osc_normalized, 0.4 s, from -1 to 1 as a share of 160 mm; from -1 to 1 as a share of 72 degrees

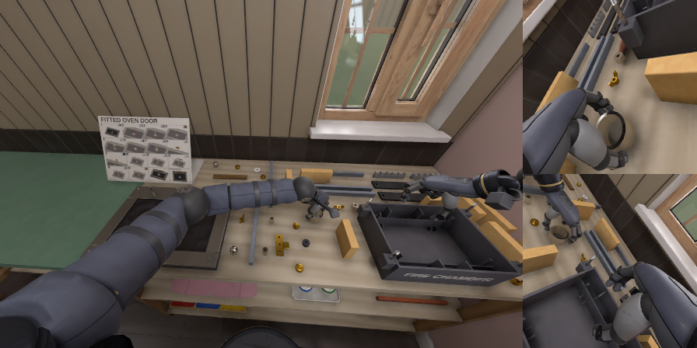R 508 -401 185, 0 0 -100, 82 57 0, 63, tips 15 8 124, 23 86 126, 6 86 125, -10 40 66, -21 39 60. L 560 -138 31, 0 0 -100, -74 67 0, 66, tips 15 -7 124, 24 -89 126, 6 -87 125, -10 -40 66, -21 -39 60. Base. Head 8 42. Camera 133 12 598, 73 11 -67, 14 -99 0

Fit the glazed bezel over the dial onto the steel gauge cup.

[0.000, 0.000, 0.000, 0.000, 0.000, 0.000, -0.32, 0.000, 0.000, 0.000, 0.000, 0.000, 0.000, 0.000, 0.000, 0.000, 0.000, 0.000, 0.000, 0.000, 0.000, 0.000, 0.000, 0.000, 0.000, 0.000, 0.000, 0.000, -0.10, 0.001, -0.034, 0.000, -0.001, 0.042, 0.000, 0.000, 0.038, 0.000, 0.000, 0.000, 0.000, 0.000, 0.000, 0.000, 0.000, 0.000, 0.000, 0.000, 0.000]
